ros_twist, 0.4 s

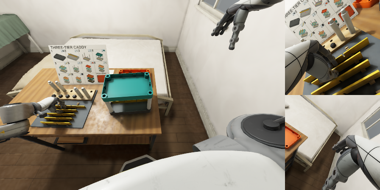R 443 -460 444, 0 0 -100, 95 -30 0, 104, tips 9 -10 133, 25 112 135, 6 113 135, -11 113 131. L 609 383 41, 10 -4 -99, -94 32 -10, 12, tips 16 -36 134, 25 -65 136, 6 -65 135, -11 -44 71. Base. Head -17 52. Camera 126 -23 625, 59 -18 -79, -30 -95 0

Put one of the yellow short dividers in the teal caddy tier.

right_twist: {linear: {x: 0.000, y: 0.000, z: 0.000}, angular: {x: 0.00, y: 0.00, z: 0.00}}
right_gripper: {position: 0.104}
right_thumb: {thumb_x: 0.000, thumb_y: 0.000, thumb_z: 0.000}
right_index: {index_x: 0.000, index_y: 0.000, index_z: 0.000}
right_middle: {middle_x: 0.000, middle_y: 0.000, middle_z: 0.000}
right_ring: {ring_x: 0.000, ring_y: 0.000, ring_z: 0.000}
left_twist: {linear: {x: 0.002, y: -0.004, z: -0.001}, angular: {x: 0.00, y: 0.00, z: 0.00}}
left_gripper: {position: 0.011}
left_thumb: {thumb_x: 0.000, thumb_y: -0.004, thumb_z: 0.000}
left_index: {index_x: 0.000, index_y: 0.003, index_z: 0.000}
left_middle: {middle_x: 0.000, middle_y: 0.000, middle_z: 0.000}
left_ring: {ring_x: 0.000, ring_y: 0.000, ring_z: 0.000}
cmd_vel: {linear: {x: 0.000, y: 0.000}, angular: {z: 0.000}}
head: {pan: 0.00, tilt: 0.00}
